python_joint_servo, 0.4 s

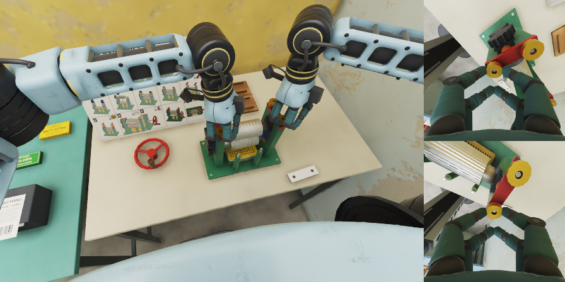R joints 88 69 -89 122 -86 100 -65, 363 -281 229, -18 -9 -98, 47 -88 0, 20, tips 18 -18 130, 19 18 131, -19 5 126, -19 -6 126. L joints 89 3 -91 90 -84 80 52, 369 -117 228, -12 -17 -98, 83 -55 0, 21, tips 19 18 130, 19 -19 131, -19 -6 126, -19 5 126. Torso joints 766. Base. Camera 118 -18 649, 48 -11 -87, -23 -97 0
right.servo_j([1.534, 1.210, -1.560, 2.130, -1.507, 1.745, -1.137])
right.gripper.move(0.020)
right.move_thumb(0.018, -0.018, 0.130)
right.move_index(0.019, 0.018, 0.131)
right.move_middle(-0.019, 0.005, 0.126)
right.move_ring(-0.019, -0.006, 0.126)
left.servo_j([1.553, 0.058, -1.583, 1.569, -1.462, 1.396, 0.912])
left.gripper.move(0.021)
left.move_thumb(0.019, 0.018, 0.130)
left.move_index(0.019, -0.019, 0.131)
left.move_middle(-0.019, -0.006, 0.126)
left.move_ring(-0.019, 0.005, 0.126)
torso.move(0.766)
base.move(0.000, 0.000, 0.000)

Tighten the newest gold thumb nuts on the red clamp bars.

right.servo_j([1.493, 1.298, -1.514, 2.120, -1.392, 1.591, -0.123])
right.gripper.move(0.005)
right.move_thumb(0.018, -0.005, 0.125)
right.move_index(0.019, -0.005, 0.121)
right.move_middle(-0.019, -0.004, 0.122)
right.move_ring(-0.019, 0.003, 0.122)
left.servo_j([1.540, -0.054, -1.571, 1.404, -1.397, 1.619, -0.245])
left.gripper.move(0.006)
left.move_thumb(0.018, 0.004, 0.125)
left.move_index(0.019, 0.003, 0.121)
left.move_middle(-0.019, 0.002, 0.122)
left.move_ring(-0.019, -0.003, 0.122)
